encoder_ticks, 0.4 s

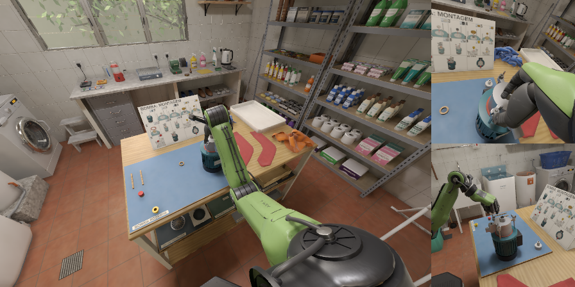R joints 39 12 102 -102 39, 627 -247 281, 16 20 -97, 79 -61 0, 19, tips 15 23 125, 15 71 126, 7 43 75, -10 40 66. Torso joints 785. Base. Head -27 42. Camera 125 -38 727, 66 -34 -67, -45 -89 0
2487,2184,3207,883,2487,19,15,23,125,15,71,126,7,43,75,-10,40,66,785,0,0,2048,1741,2524

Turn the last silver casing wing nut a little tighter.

2522,2175,3170,863,2309,19,15,23,125,15,71,126,7,43,75,-10,40,67,785,0,0,2048,1740,2524
